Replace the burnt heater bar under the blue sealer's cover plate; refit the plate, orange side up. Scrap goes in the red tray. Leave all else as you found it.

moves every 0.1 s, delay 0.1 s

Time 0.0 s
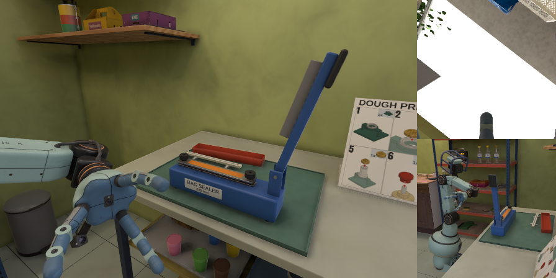C519 R475556310562507422578506562142t500418647i571541647m429541647e381530295

hold
R500498500
R500495499e501494499
R500490499e502487498
R500485499e504481497
R500480499e503478496
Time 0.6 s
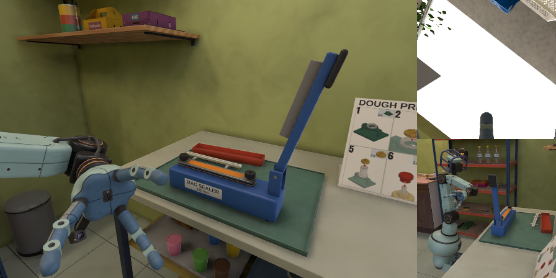C519 R475553310562507422578506562142t500418647i571541647m429541647e381528294

R499475496501500500500e500478494
R499472494e497479492
R499475494501500500500e498479493
R499480496501500500500e500479495
R499478497501500499500e500479495
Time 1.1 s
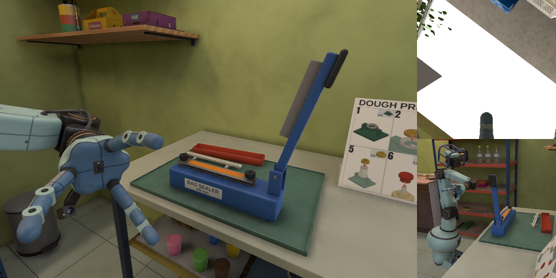C519 R475539308562508422578505562142t500418647i571541647m429541647e381516291

R499479497e500480496
R499480497501500500500e500481497
R500481498e500481497
R500480499501500500500e500481498
R500481499e500481498
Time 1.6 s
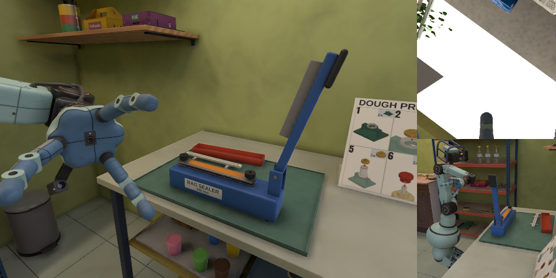C519 R474528306562509422578504562142t500418647i571541647m429541647e381505289

R500481499e500481498
R500481499501500500500e500481499
R500480500e500481499
R500480500501500499500e500481499
R500480500e500480499
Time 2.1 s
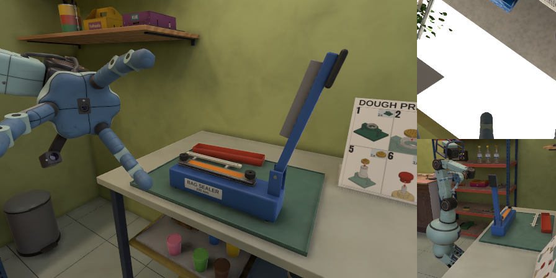C519 R474517306562510422578503563142t500418647i571541647m429541647e381495288

R500478500501500500500e500480499
R500478500502500500500e500480499
R500478500e500480499
R500478501502500500500e500479499
R500477501502500500500e500478499
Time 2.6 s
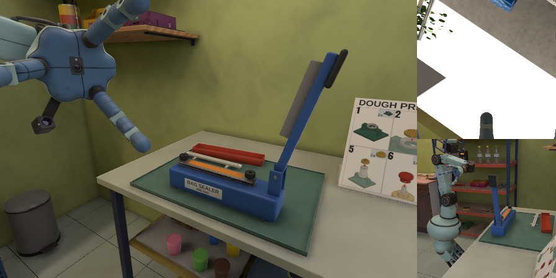C519 R474505306562512423578501563142t500418647i571541647m429541647e381484288

R500480501502500499500e501478499
R500485501502500499500e501481499
R500491500e500489500
hold
hold
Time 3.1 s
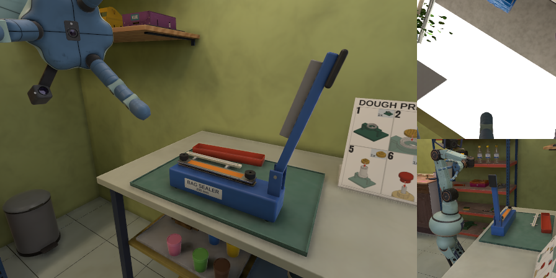C519 R474497307562514423578498563142t500418647i571541647m429541647e381474287

hold
hold
hold
B501499500
B505495500
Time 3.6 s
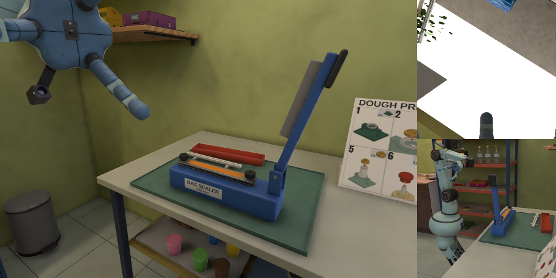C519 R474497306562514423578498563142t500418647i571541647m429541647e381474287

B512488500
B520480500
B526474500
B530470499
B532468499
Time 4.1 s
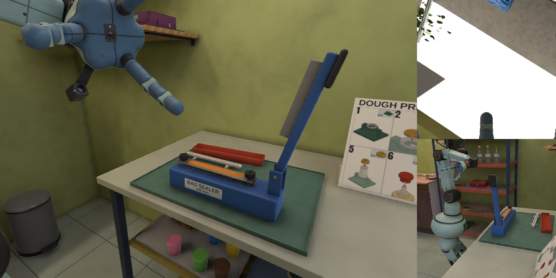C519 R485497314562514423578498563142t500418647i571541647m429541647e390474293

B531468499
B529470500
B525475500
B520480500
B512487500
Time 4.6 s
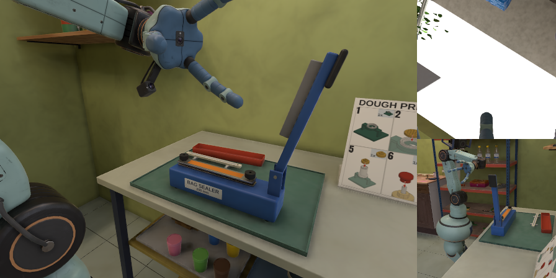C519 R505497326562514423578498562142t500418647i571541647m429541647e409474306

B505494500
hold
hold
hold
hold
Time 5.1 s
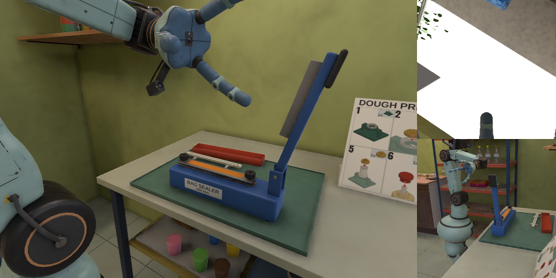C519 R506497327562514423578498562142t500418647i571541647m429541647e413474309

hold
hold
hold
R500503503502499501500t500511500i491495500m509495500
R501508507504498501500t500512500i490494500m510494500
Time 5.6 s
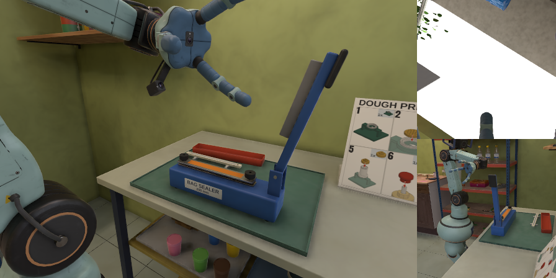C519 R506497328562515423578498562142t500419647i570541647m430541647e413474309

R502514512507496502500t500511499i491495499m509495499
R502519516510495503500t500507499i491495499m509495499
R501524521513495504500t500506500i490495500m510495500
R500528525515494505500t500505500i489494500m511494500
R499529527516495505500t500506500i489494500m511494500
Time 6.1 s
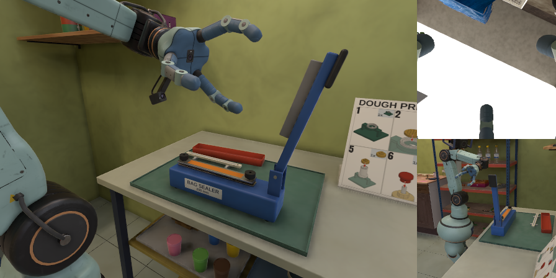C519 R507508337566531432573491567110t500435647i553531647m447531647e416474309

R498529527517496505500t500507500i490494500m510494500
R496528528518497506500t500508500i490494500m510494500
R495527528517497507500t500508500i490494500m510494500
R494525528517499506500t500509500i490494500m510494500
R492524529517500506500t500509500i490494500m510494500
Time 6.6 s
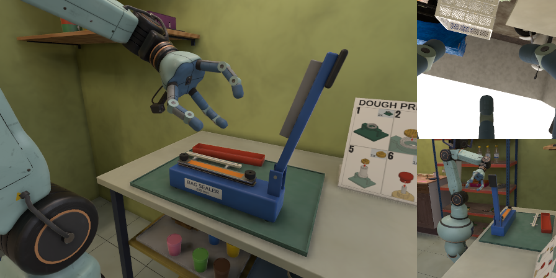C519 R504524353565557450571477567078t500446646i538522647m462522647e419473310

R492523529517501507500t500511500i490494500m510494500
R491522529517502507500t500512500i490494500m509494500
R490520530517503507500t500512500i496497500m504497500
R490518530517503507500t500512500i496498500m504498500
R490517530516504507500t500502500i496498499m504498499
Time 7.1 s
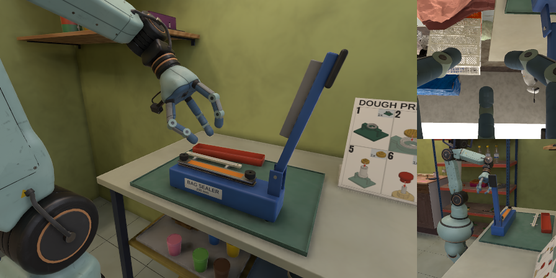C519 R499537370554578469578468554048t500464647i526515647m474515647e423472313

R490515530516505507500t500511496i482490493m518490493
R489514530516506507500t500504499i496497499m504498499
R489513531516507507500t500515495i486492493m514492493
R490511531515507508500t500499502i509505503m491505503
R491509531515507508500
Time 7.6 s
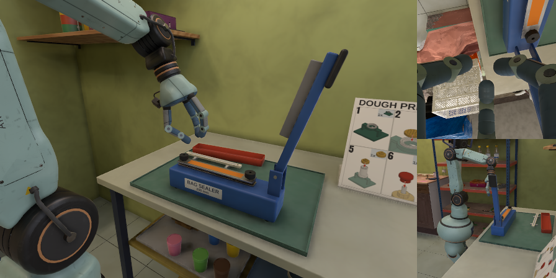C519 R492545387540591488587466535019t500478643i513507642m487508642e425471318

R491508531515508507500
R491507531514508507500
R491505531514508508500i502501501
R492504531514509508500
R493503531513509508500
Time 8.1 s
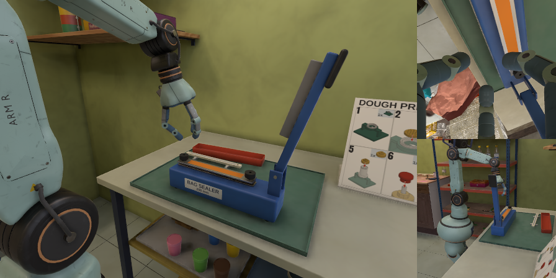C519 R486549405526596507596473512040t500472646i524514646m476514646e429470324

R494502531513509508500
R495502530513509507500
R496501527511509507500
R496500520508507505500
R498500513506504503500
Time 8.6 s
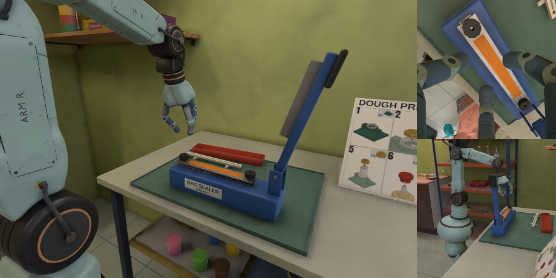C519 R482550421515596524599487490040t500472646i524514647m476514646e432470330

R499500505
R499500501501500501500
hold
hold
R500506502498503502500
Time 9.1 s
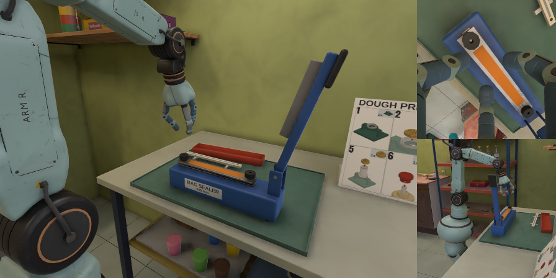C519 R482550423514595528599489487040t500472646i524514647m476514646e432470331

R499513504497507503500
R498519506495510505500
R498523506493513507500
R498524506492514508500
R498524505492514507500
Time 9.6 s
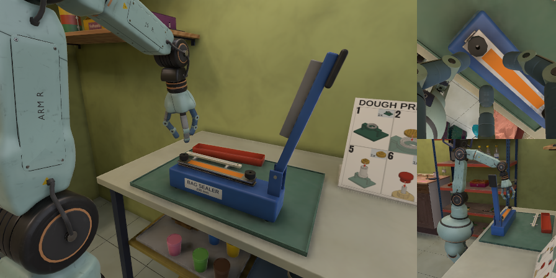C519 R481559425509598517596496471040t500472646i524514647m476514646e436471339

R499525504492514506500
R500524503493513506500
R500520502494511505500
R500514501495508503500
R500507500497505501500
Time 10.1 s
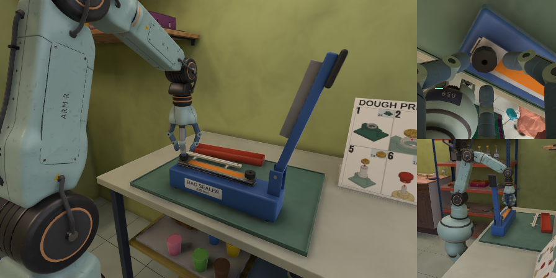C519 R480572427501600502586500449040t500472646i524514647m476514646e443474352

R500502500
hold
hold
R499504500t500502500i497498499m502499500
R499508501t500506498i492496497m507496498
R499510501t500502499i497498499m502499499
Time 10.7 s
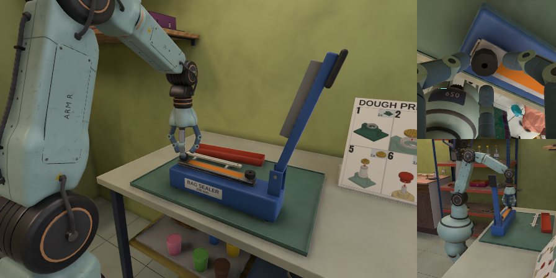C519 R480573427501600500585499447039t500472646i524514647m476514646e444475355

R499509501t500499501i502501501m498501501
R499506501500500501500t500497502
Rt500498501i503502501
hold
Rt500506500i496498500m504498500
